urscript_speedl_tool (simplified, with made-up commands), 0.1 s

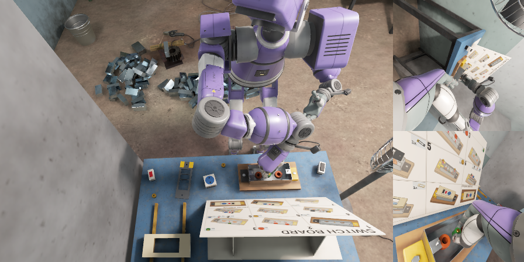R 171 845 302, 1 100 -8, -83 -3 -56, 2, tips 15 35 124, 16 61 125, 7 45 63, -10 42 56. L 347 781 541, -63 -70 -34, 34 -64 69, 96, tips 15 12 123, 21 -106 124, 4 -106 125, -13 -107 122. Base. Camera 1732, -10 86 51, 99 12 0

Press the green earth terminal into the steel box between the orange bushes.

right: speedl(in_tool([-0.003, -0.001, 0.029, 0.00, 0.00, 0.00]), a=5)
right: rq_move(254)
right: set_thumb([0.010, 0.046, -0.035])
right: set_index([0.010, -0.045, -0.035])
right: set_middle([0.000, 0.000, 0.000])
right: set_ring([0.000, 0.000, 0.000])
left: speedl(in_tool([0.000, 0.000, 0.000, 0.00, 0.00, 0.00]), a=5)
left: rq_move(0)
left: set_thumb([0.000, 0.000, 0.000])
left: set_index([0.000, 0.000, 0.000])
left: set_middle([0.000, 0.000, 0.000])
left: set_ring([0.000, 0.000, 0.000])
set_base([0.000, 0.000, 0.00])
